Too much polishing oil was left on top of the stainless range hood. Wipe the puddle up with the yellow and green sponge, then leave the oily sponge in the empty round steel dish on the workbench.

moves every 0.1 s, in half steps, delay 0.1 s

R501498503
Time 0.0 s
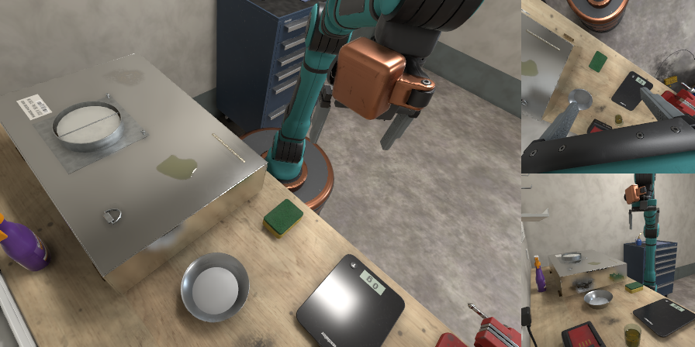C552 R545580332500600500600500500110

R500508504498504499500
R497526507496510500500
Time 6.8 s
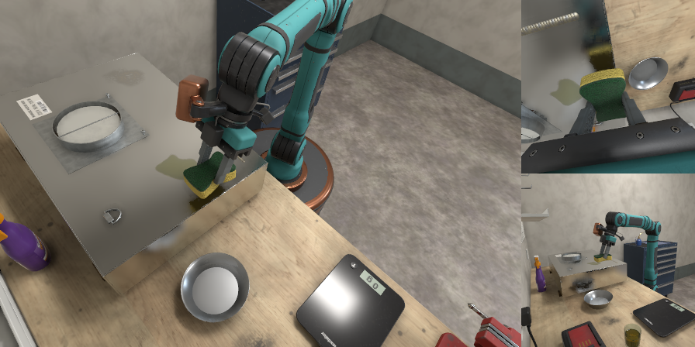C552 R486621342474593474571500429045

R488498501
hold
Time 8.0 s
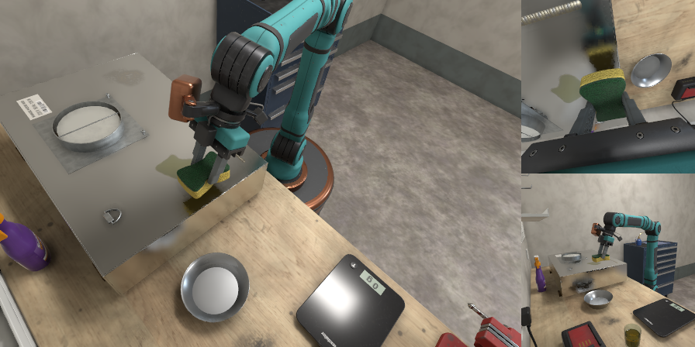C552 R484621342474593473571500429045

R490532517
R484548526
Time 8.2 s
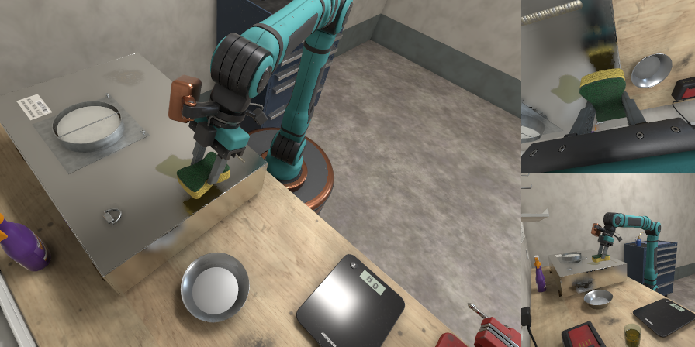C552 R483624342474593473571500429045

R482554529
R476550533
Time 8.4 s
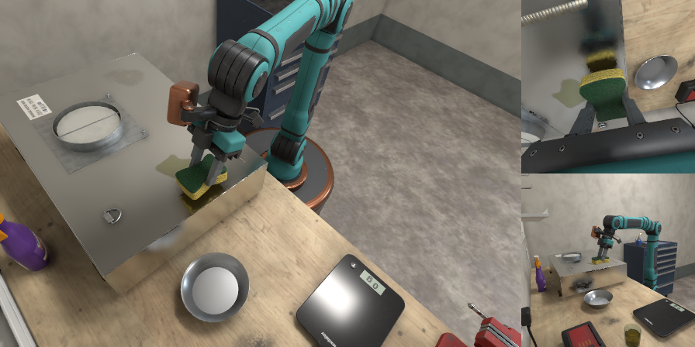C552 R482628345474593473571500429045

R467540538
R457526546
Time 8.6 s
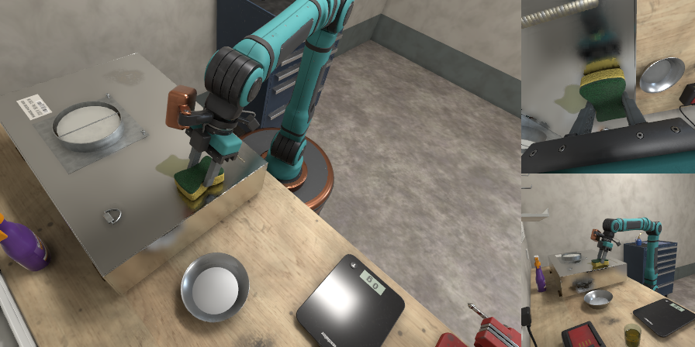C552 R479632347474593473571500429045

R452512553
R446506557
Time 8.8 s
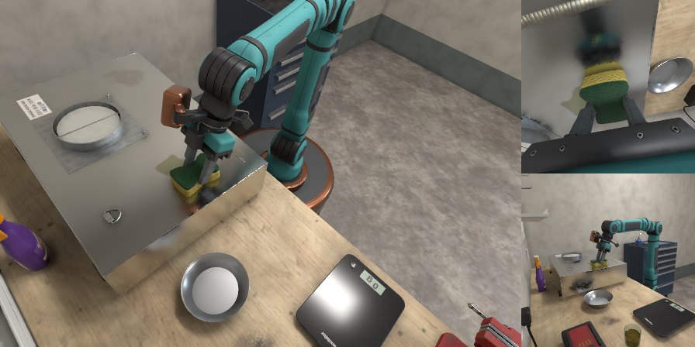C552 R476633351474593473571499429045

R443504558
R443504558
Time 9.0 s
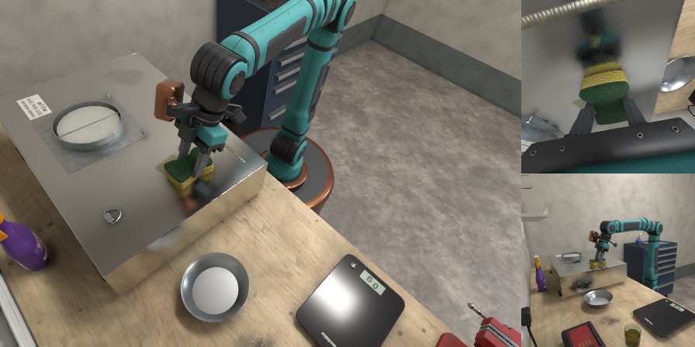C552 R472633354474593473571499429045

R444504551
R453502527
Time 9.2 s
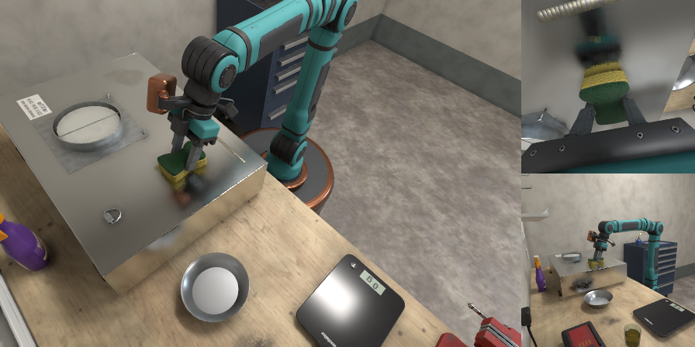C552 R467633360474593473571499429045

R463502499
R493502473
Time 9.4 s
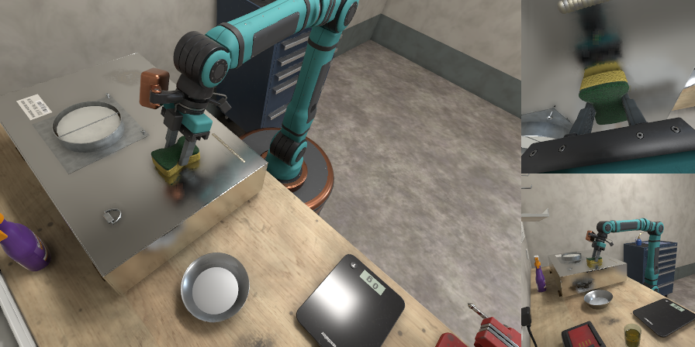C552 R463633361474593473571499429045

R520502456
R543502449
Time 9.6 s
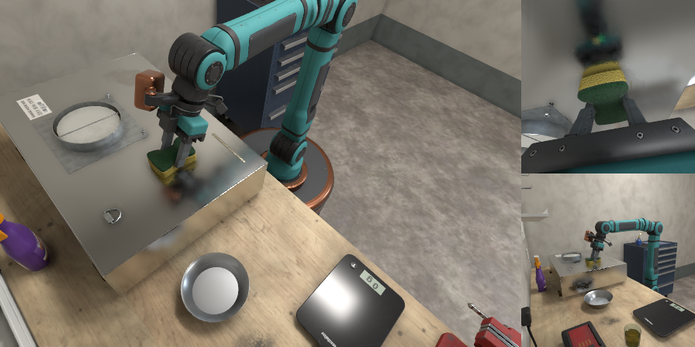C552 R463633359474593474571500429045

R555502446
R561502444
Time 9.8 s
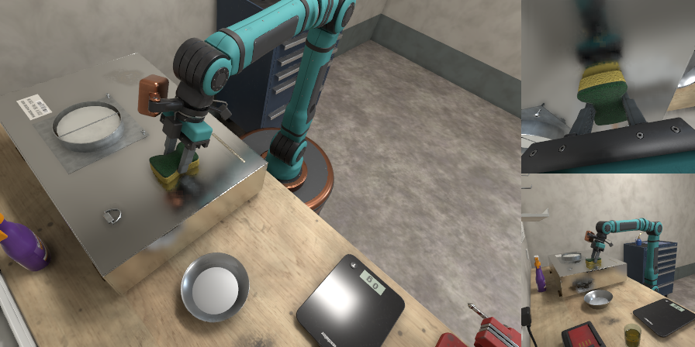C552 R466633355473593474570500429045

R561500444
R561488442
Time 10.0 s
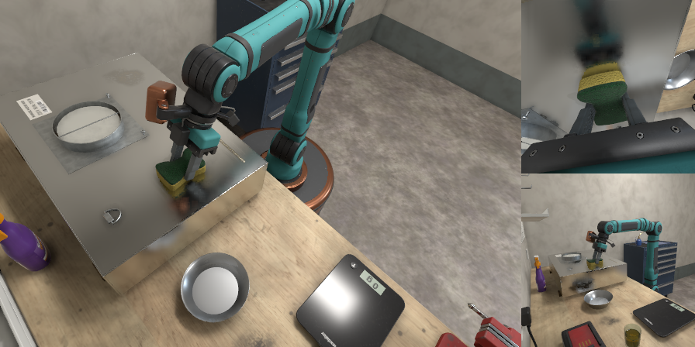C552 R471633350473593474570500429045

R562472440
R565450439
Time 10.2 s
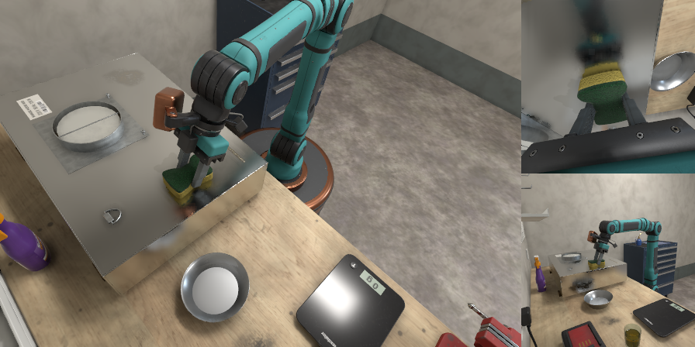C552 R475633346473593474571500429045

R564436441
R558434450
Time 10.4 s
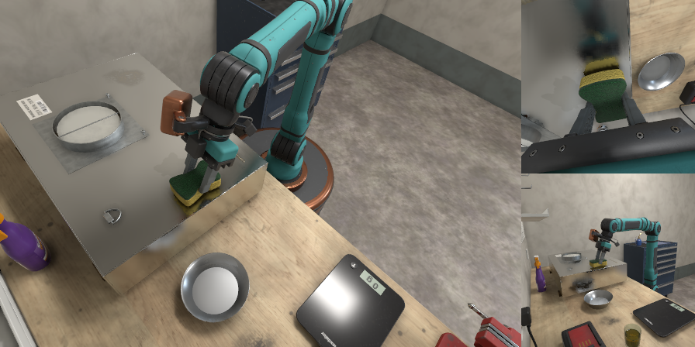C552 R480629340473593474571500429045

R547446460
R529464476
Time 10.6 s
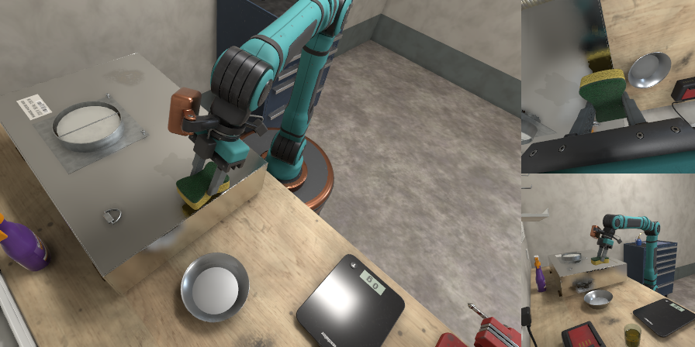C552 R485624336473593474571500429045

hold
hold
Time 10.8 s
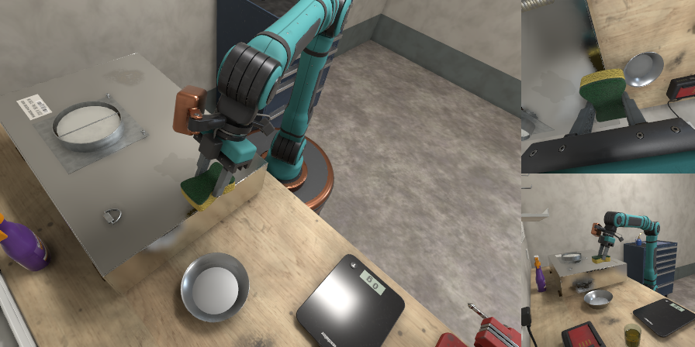C552 R487621334473593474571500429045

R504496502
hold
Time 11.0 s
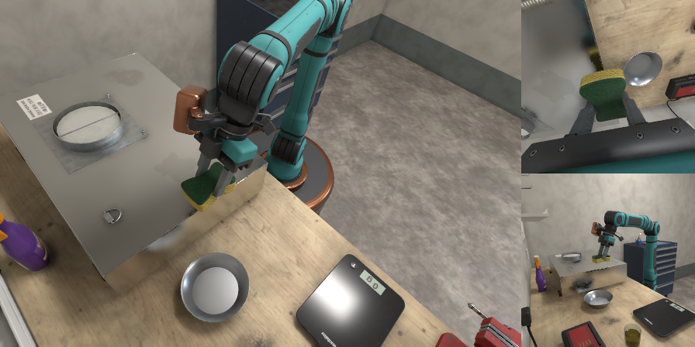C552 R487621334473593473571500429045

hold
R505498485
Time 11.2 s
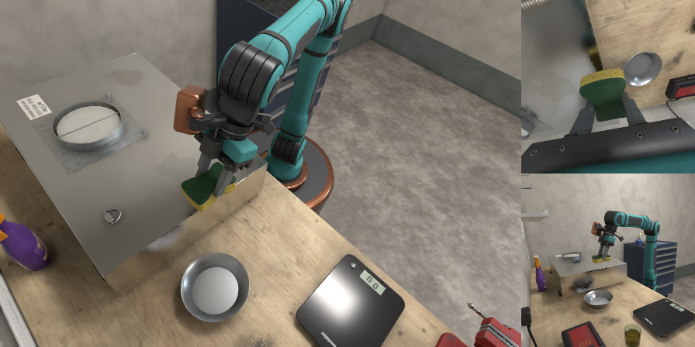C552 R487621334474593473571500429045

R509498465
R516504435
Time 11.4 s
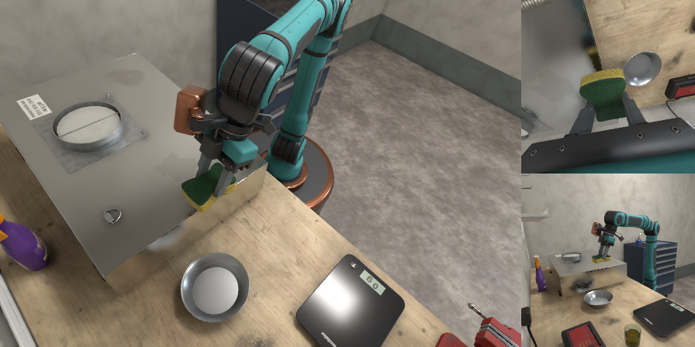C552 R488620331474593473571500429045

R522512413
R527526398
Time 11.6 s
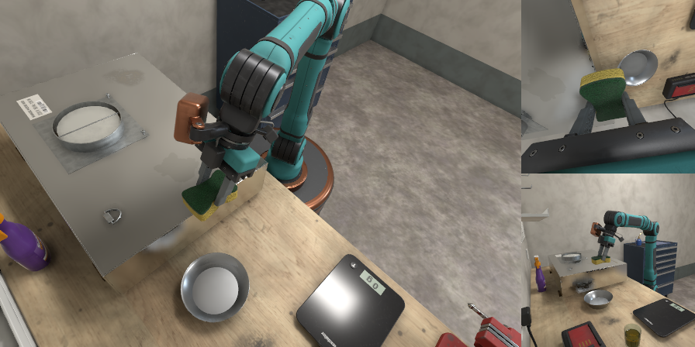C552 R489621327473593474571500429045

R527542392
R525562397
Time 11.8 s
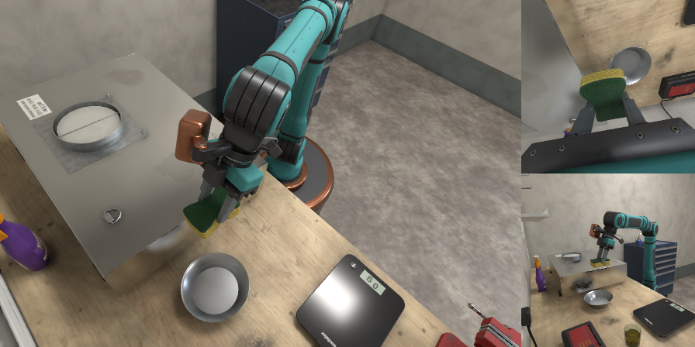C552 R491623318473593474571500429045

R524578408
R520588423
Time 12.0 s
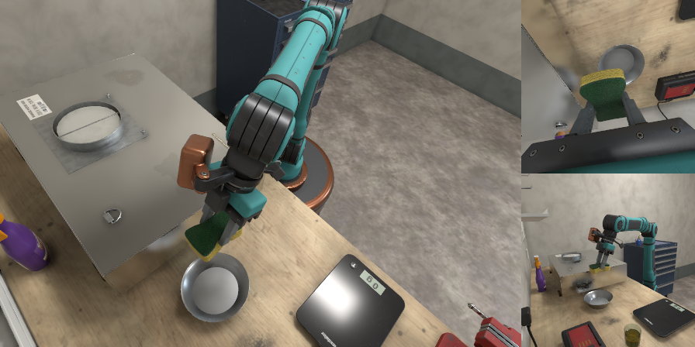C552 R493630308473593474571500429045

R517590439
R512574459
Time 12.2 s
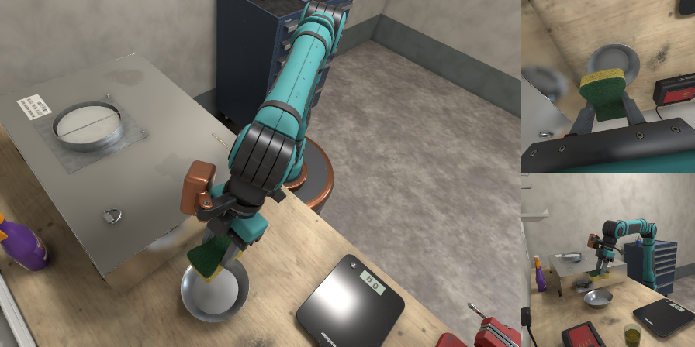C552 R494638302473593474571500429045

R509554476
R506532487
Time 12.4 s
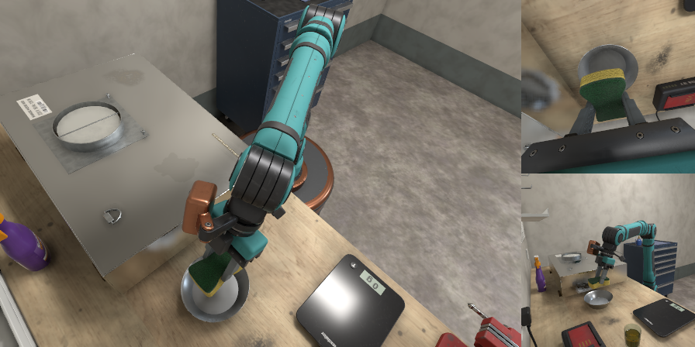C552 R495643300473593474571500429045

R505518494
R503510497
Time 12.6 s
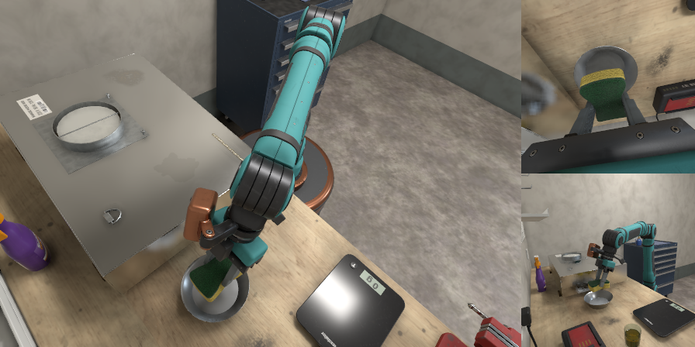C552 R495646298473593473571500429045

R503504499
hold
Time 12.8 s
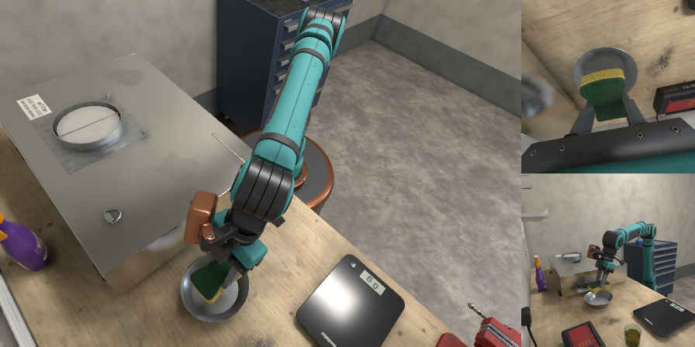C552 R495646298474593473571500429045

hold
hold
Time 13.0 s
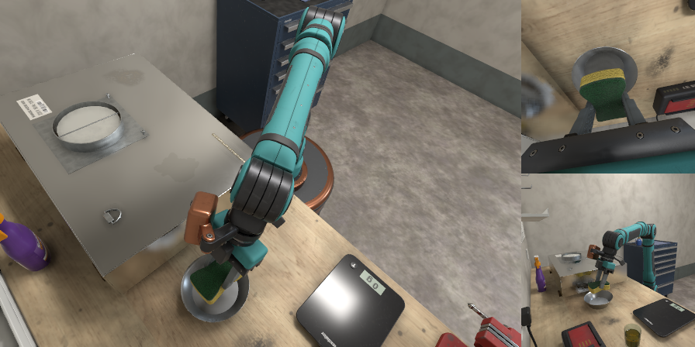C552 R495647298474593473571500429045

R501512503
R500528500
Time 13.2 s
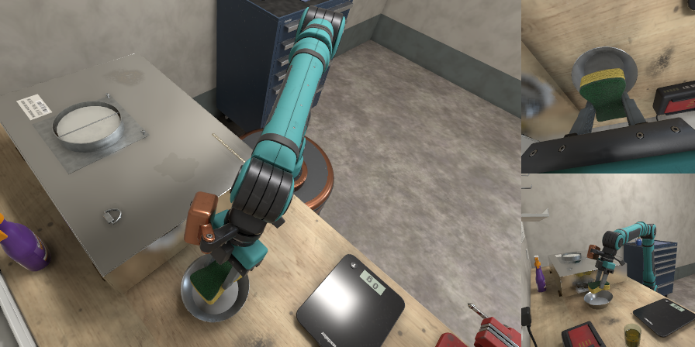C552 R495647298474593473571500429045

R500550500
R500562500
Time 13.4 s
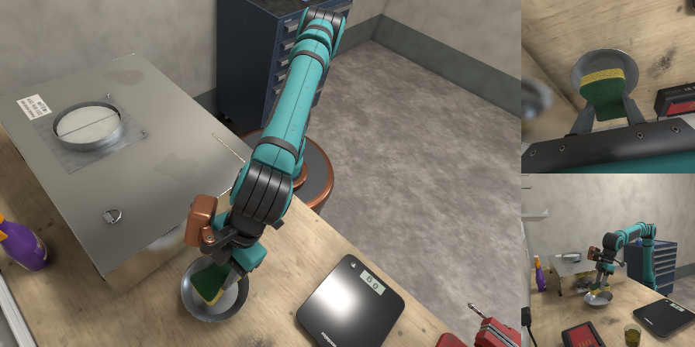C552 R495649298474593473571500429045

R499564502
R501558503
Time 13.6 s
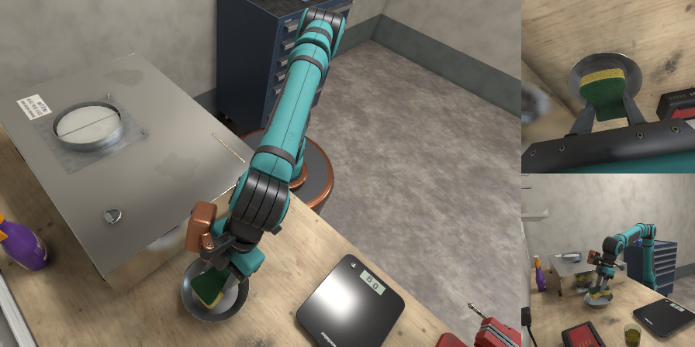C552 R495656298474593473571500429045

R501550503
R501540503
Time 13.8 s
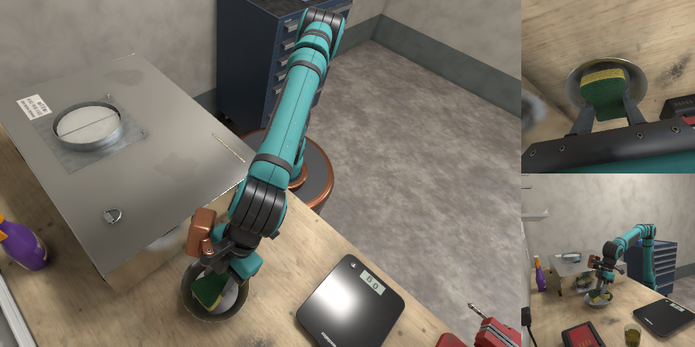C552 R495660298474593473571500429045

R501526503
hold
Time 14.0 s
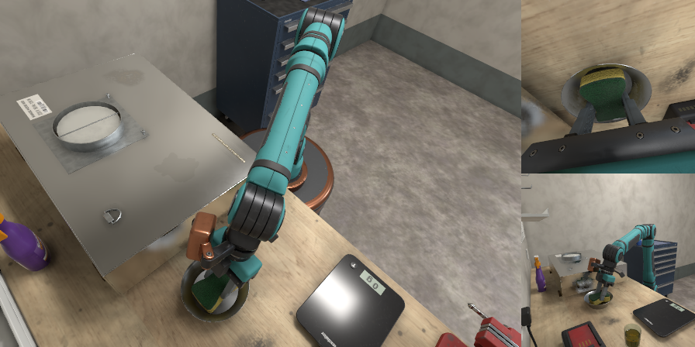C552 R495664298474593473571500429045

hold
hold
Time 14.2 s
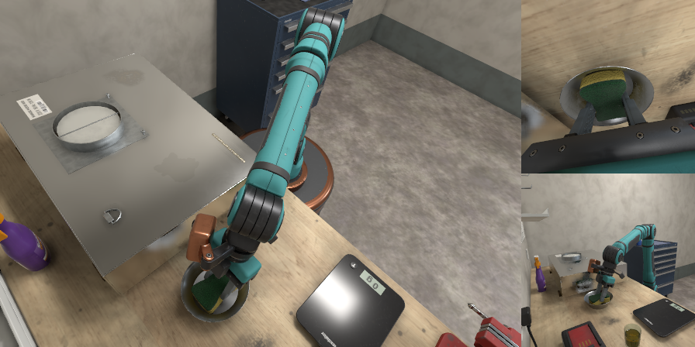C552 R495665298474593473571500429045

hold
R502498501500500500533
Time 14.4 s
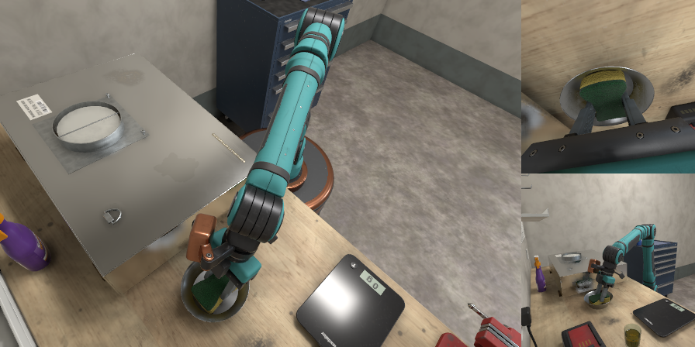C552 R495665298474593473571500429045

hold
hold
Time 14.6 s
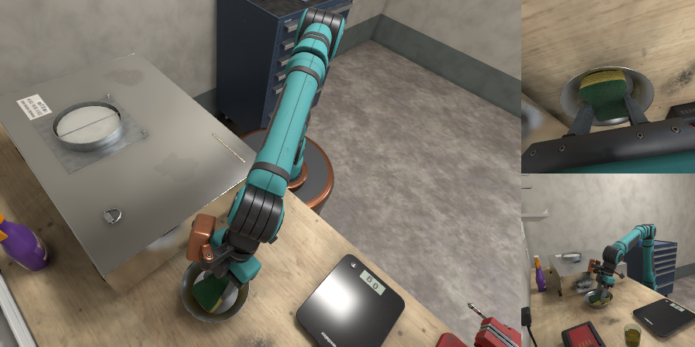C552 R495665298474593473571500429059

hold
hold
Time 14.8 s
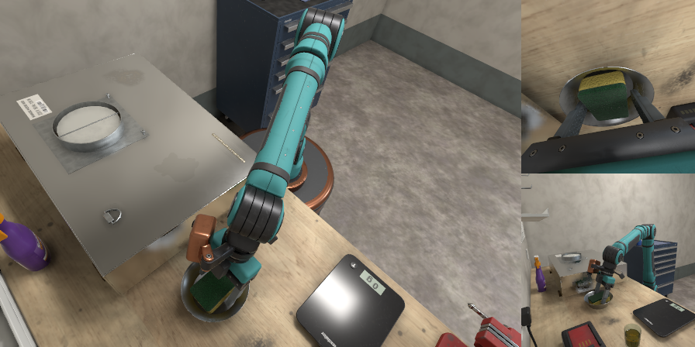C552 R495665298474593474571500429078

hold
R501488503
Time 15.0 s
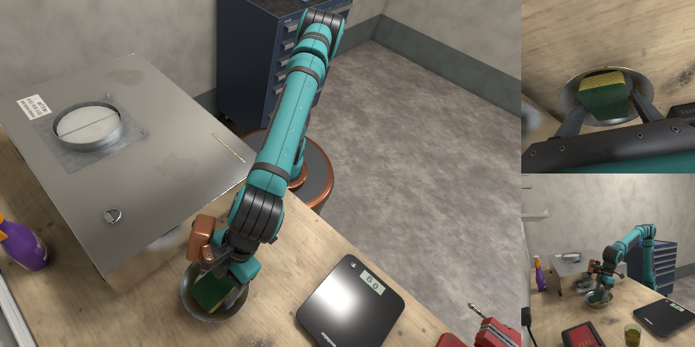C552 R495665298474593474571500429078

R501472503
R501448503
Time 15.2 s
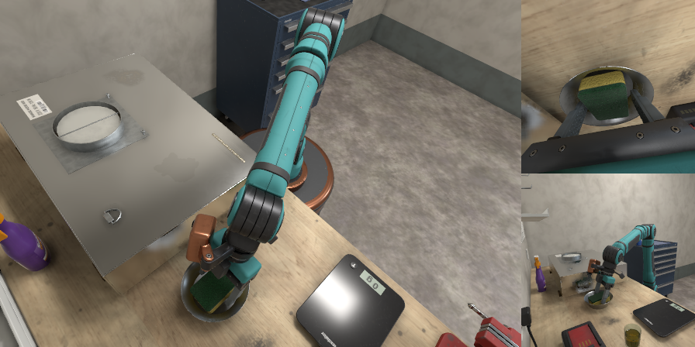C552 R495664298474593474571500429078

R503422503
R503400503500500500515
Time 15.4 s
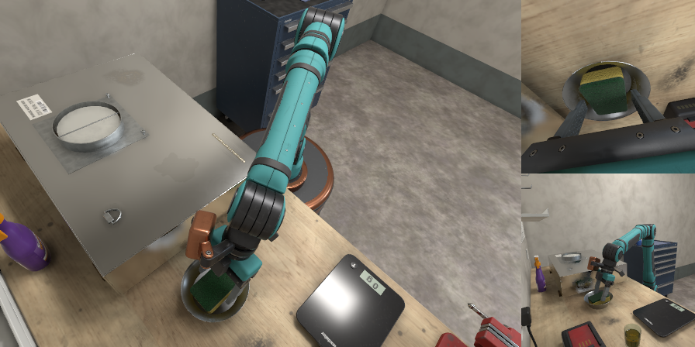C552 R495658298474593473571500429078

R503384503
R510378511500500500513
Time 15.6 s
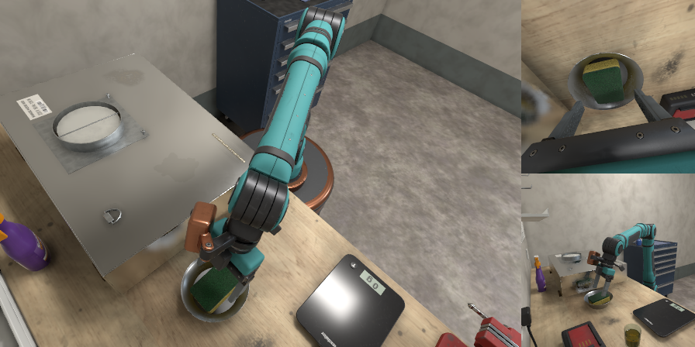C552 R495652298474593474571500429093

R524382524
R539392540500500500505
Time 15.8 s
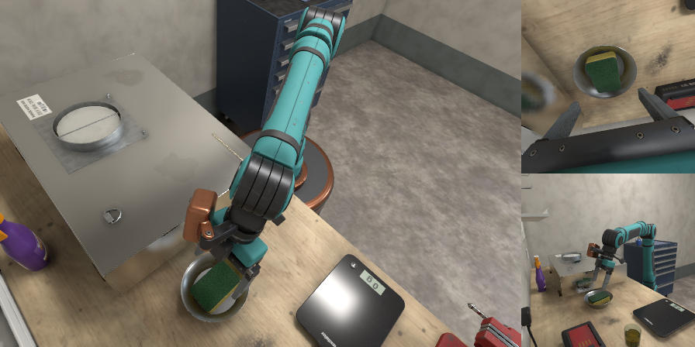C552 R496640299474593474571500429103

R549408551
R549426551
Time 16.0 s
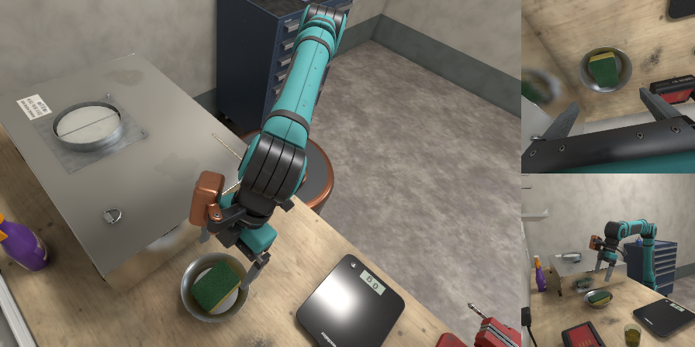C552 R499634302474593474571500429108

R542446543
R530464531
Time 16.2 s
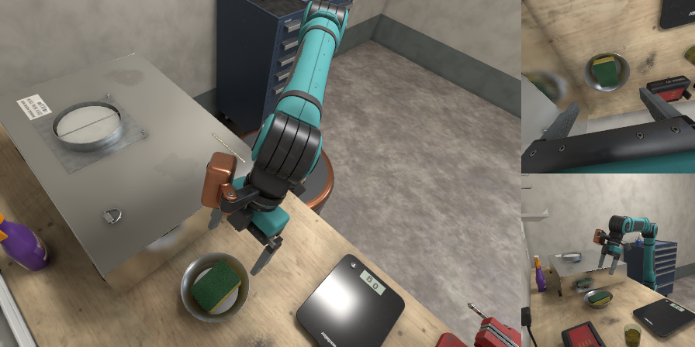C552 R503628306474593473571500429108

hold
hold
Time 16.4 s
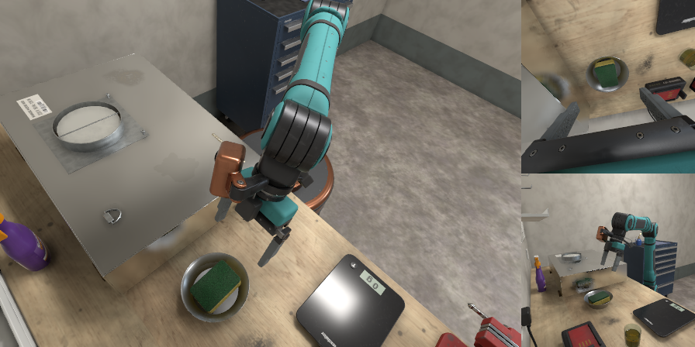C552 R505625308474593473571500429108

R503496503
hold
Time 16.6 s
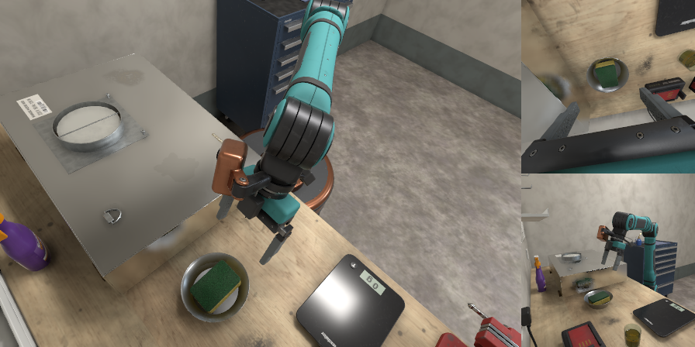C552 R505625308474593474571500429108

hold
hold
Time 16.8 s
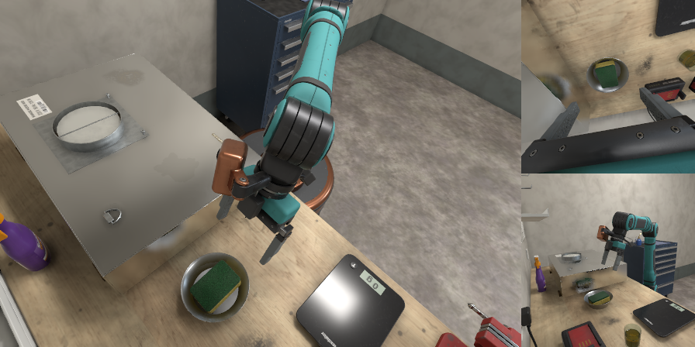C552 R505625308474593474571500429108

hold
hold
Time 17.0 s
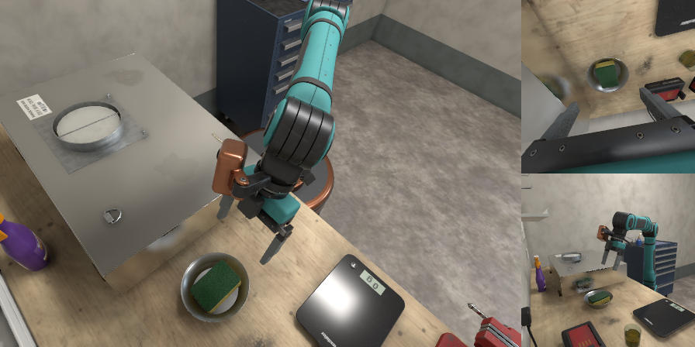C552 R505625308474593474571500429108

hold
hold
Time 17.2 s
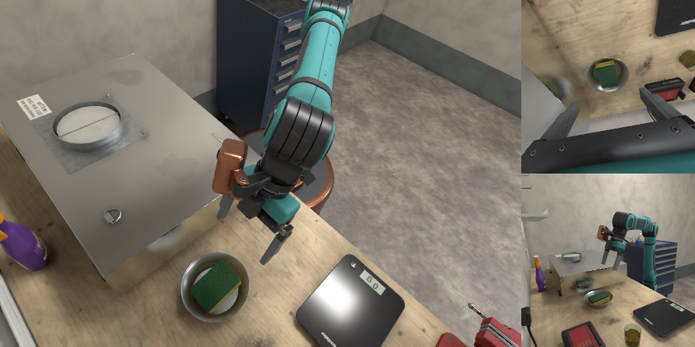C552 R505625308474593474571500429108

hold
hold
